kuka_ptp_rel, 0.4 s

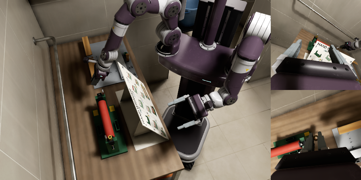R joints 38 6 51 97 -103 9 -64, 371 -476 217, 26 -41 -87, -81 -59 3, 16. L joints -3 -3 52 114 -51 -60 -145, 447 15 344, 63 -71 -32, -63 -70 34, 94. Torso joints 803. Base. Camera 942 119 1170, -52 -31 -80, -47 88 -3

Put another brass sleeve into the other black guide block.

R: PTP_REL {A1 -6.02, A2 0.01, A3 -3.10, A4 2.68, A5 1.57, A6 -0.16, A7 -1.31}
R: GRIP(12.0)
